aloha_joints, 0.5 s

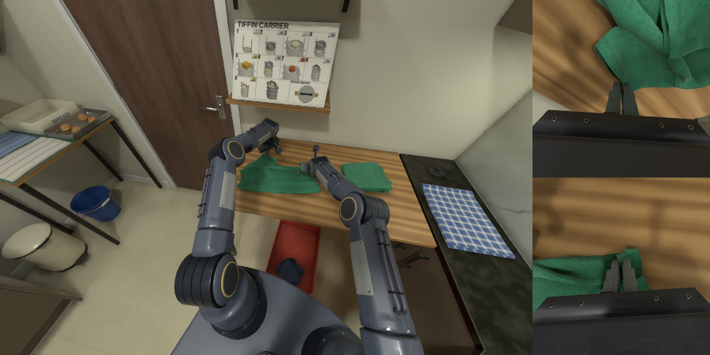R joints -25 89 1 33 -30 29 14, 735 164 26, 57 30 -77, 46 -89 0, 5. L joints 21 68 24 38 -56 62 -118, 712 403 53, 24 20 -95, -84 53 -10, 2. Torso joints 547. Base. Head 29 49. Camera 43 40 718, 58 32 -75, 48 -88 0
[0.364, 1.180, 0.421, 0.657, -0.975, 1.086, -2.065, 0.02, -0.441, 1.550, 0.013, 0.577, -0.517, 0.499, 0.238, 0.04, 0.547, 0.000, 0.000, 0.000, 0.500, 0.850]

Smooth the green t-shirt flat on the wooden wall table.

[0.364, 1.180, 0.421, 0.657, -0.975, 1.086, -2.064, 0.01, -0.428, 1.550, 0.019, 0.574, -0.516, 0.502, 0.222, 0.24, 0.547, 0.000, 0.000, 0.000, 0.502, 0.850]
